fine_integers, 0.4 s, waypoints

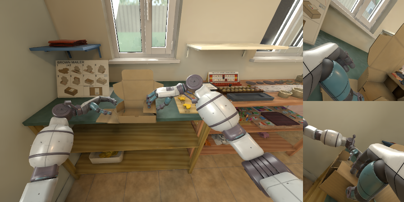R 778 -50 79, 16 47 -87, -5 88 47, 37, tips 22 30 153, 30 88 154, 6 87 154. L 840 228 40, -6 -94 -35, -98 12 -16, 75, tips 21 -10 153, 30 -106 155, 6 -106 154. Base. Head -3 33. Camera 268 -5 444, 84 -4 -54, -5 -100 0
77822,-4954,7912,-183,28862,7222,3722,2166,2967,15297,3034,8795,15442,581,8664,15439,83994,22757,3983,12965,-16450,10810,7544,2142,-1022,15333,3007,-10613,15467,625,-10601,15413,0,0,0,-534,5675

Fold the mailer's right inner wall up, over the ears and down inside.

77947,-4934,7294,-130,28897,7040,3554,2163,3013,15267,2944,8342,15421,585,8633,15469,80919,25006,3900,12779,-13234,11019,7585,2145,-977,15332,3001,-10643,15466,629,-10629,15416,2,-11,-1,-519,5703
